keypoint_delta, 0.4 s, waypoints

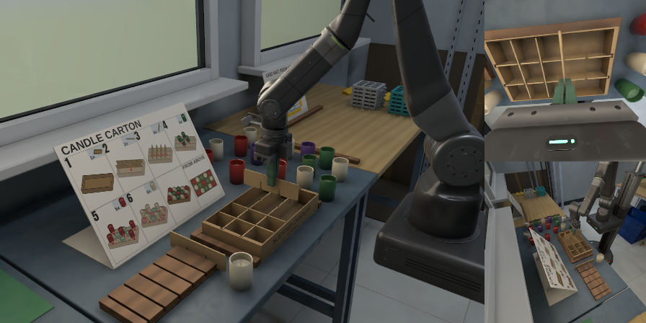R 82 508 995, 0 100 0, 57 0 82, 2. Base. Camera 625, 0 41 91, 100 -1 0

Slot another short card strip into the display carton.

R500527499502499505497499497 B500500500
